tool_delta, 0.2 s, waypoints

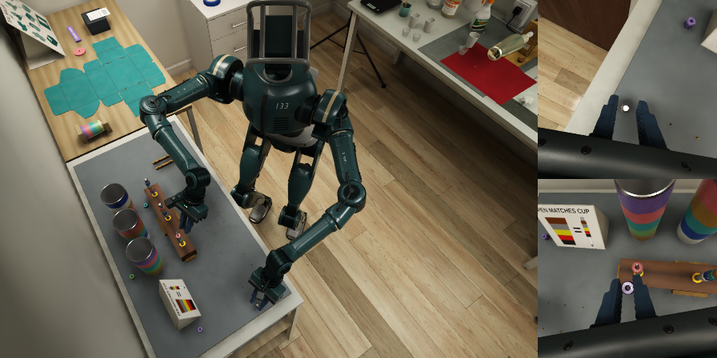R -291 1114 514, -32 86 -39, -77 0 63, 16. L -45 1226 292, -34 86 -37, -75 -1 66, 26. Base. Camera 1287, -1 84 54, 100 1 0

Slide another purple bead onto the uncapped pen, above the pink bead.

R512515498496500504484 L500500500 B500500500
